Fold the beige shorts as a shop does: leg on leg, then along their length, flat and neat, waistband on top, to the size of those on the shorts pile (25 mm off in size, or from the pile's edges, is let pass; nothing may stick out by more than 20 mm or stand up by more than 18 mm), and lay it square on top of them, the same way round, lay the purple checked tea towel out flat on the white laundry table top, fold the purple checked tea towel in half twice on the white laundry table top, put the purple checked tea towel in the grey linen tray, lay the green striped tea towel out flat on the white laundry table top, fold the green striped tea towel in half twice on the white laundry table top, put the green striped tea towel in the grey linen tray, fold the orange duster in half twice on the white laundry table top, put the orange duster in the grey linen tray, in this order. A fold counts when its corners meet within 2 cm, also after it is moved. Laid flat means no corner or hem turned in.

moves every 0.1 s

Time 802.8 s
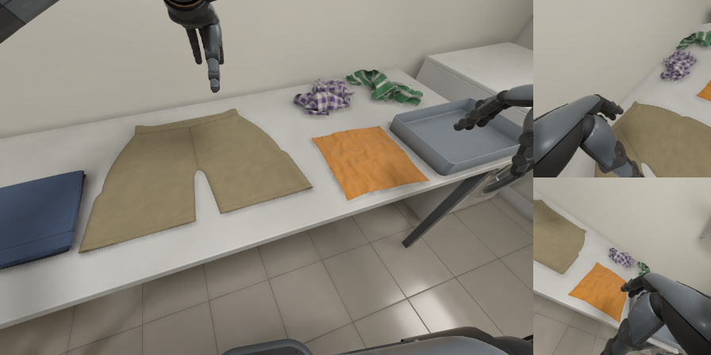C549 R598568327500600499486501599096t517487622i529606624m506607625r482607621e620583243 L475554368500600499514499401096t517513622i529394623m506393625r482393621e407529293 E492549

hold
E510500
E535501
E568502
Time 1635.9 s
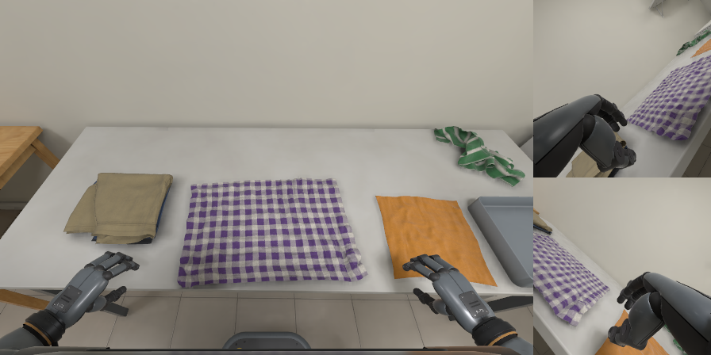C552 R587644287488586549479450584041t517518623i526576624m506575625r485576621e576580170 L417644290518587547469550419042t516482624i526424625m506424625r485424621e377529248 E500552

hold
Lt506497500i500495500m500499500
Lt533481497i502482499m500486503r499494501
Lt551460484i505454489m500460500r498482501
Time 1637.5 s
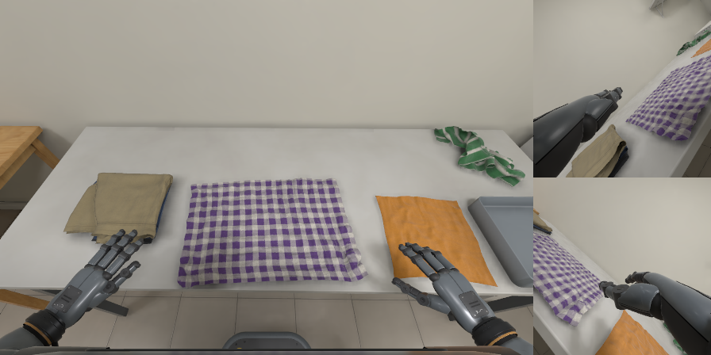C552 R587644287488586549479450584042t575573595i532631608m506632619r481619616e576580170 L417644290518586547469550419028t558397574i533358596m506347601r478356597e377529248 E500552

Rt486528480i501508492
Rt492509494i501506493m500507492r499510491
Rt496503498m500504496r499508492
R496503501t496503499 L504502498500499500500
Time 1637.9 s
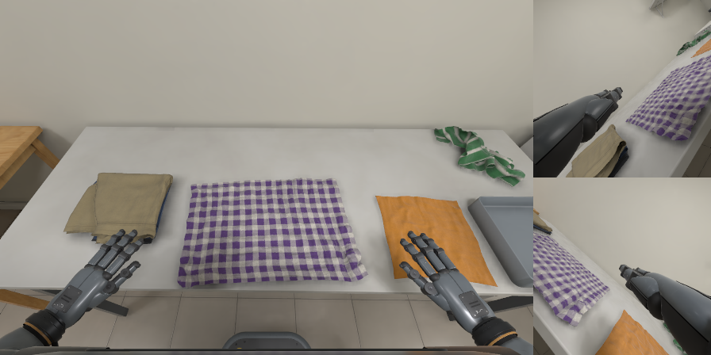C552 R587644287488586549479450584029t562601575i533641598m506652603r478642600e576580170 L417644290518586547469550419028t558397574i533358596m506347601r478356597e377529248 E500552

R490507503499501500500 L510507495500497500500
R484513505499503500500m500500499 L516513490499496501500e489523451
R479518506499504499500 L522517487498495501500e493534448
R477522507498504499500 L526521488498494500500e496539455
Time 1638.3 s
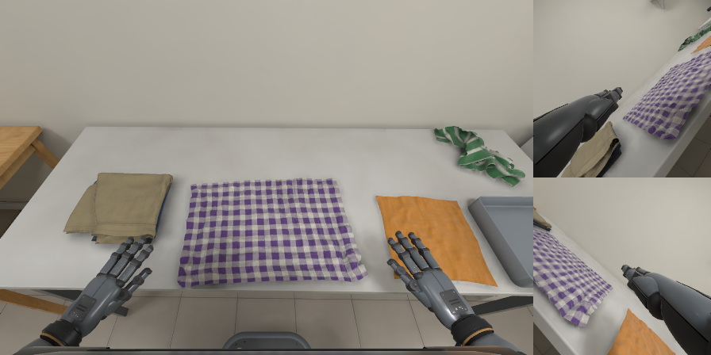C552 R582649289489587548482451585028t558603574i533642596m506652603r478644597e572583171 L422648287515587547472549417028t558397574i533358596m506347601r478356597e373539230 E500552

R478523507498504500500m500499500 L526523489498494500500e500540461
R480524507498504500500m500499500 L524524490498494500500
R482525506498504499500m500499500 L520524490498494500500
R484525505498504500500m500504494 L518525491498495500500
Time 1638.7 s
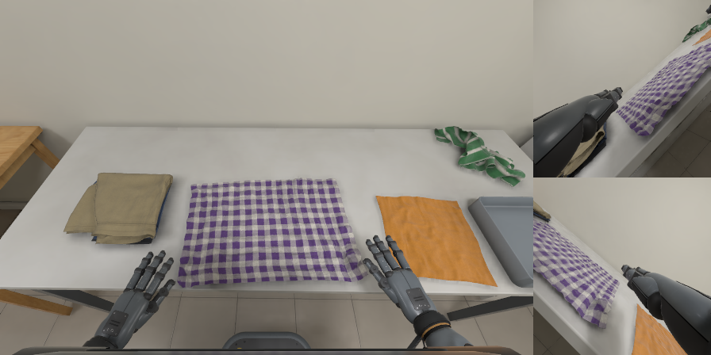C552 R571661292494589546487454588025t558603574i533642596m506647608r478644597e565591173 L434660281510589545481546413028t558397574i533358596m506347601r478356597e375557213 E500552

R486525504498504500500 L515525492498495500500
R489526504499504500500 L513526494498494500500
R491527503499504500500 L510526495498494500500
R494528502498504499500 L508527496498494500500
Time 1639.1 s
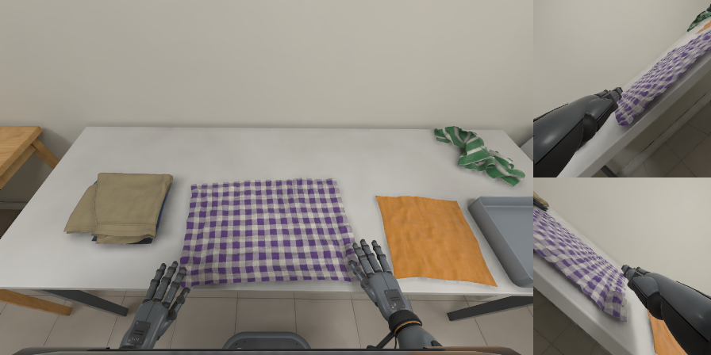C552 R566672294496590544493456589026t558603574i533642596m506650606r478644597e555598178 L440671278506590544489544411028t558397574i533358596m506347601r478356597e381572205 E500552

R496527502498504499500m500499500 L505527498498494500500
R498527501498503500500m500503496 L503527499499496501500e516524490
R499524500 L501524499499498500500e514519492
R500520500 L500519499
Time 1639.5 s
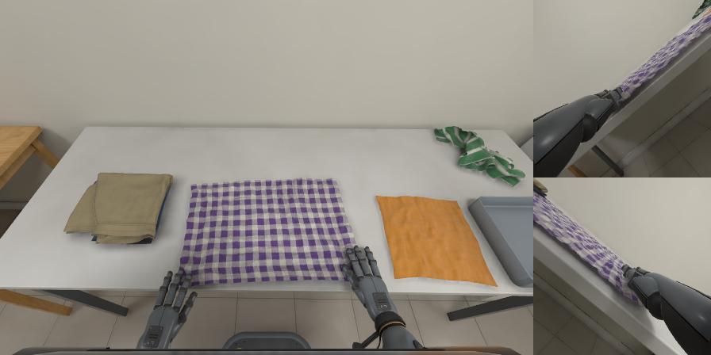C552 R565684294498591542496458591026t558603574i533642596m506649607r478644597e547603184 L442683278503591542494542410028t558397574i533358596m506347601r478356597e388583201 E500552

R501514500 L500514500
R501508500e501503503 L500509500
R500503499e502500500
Re501500500
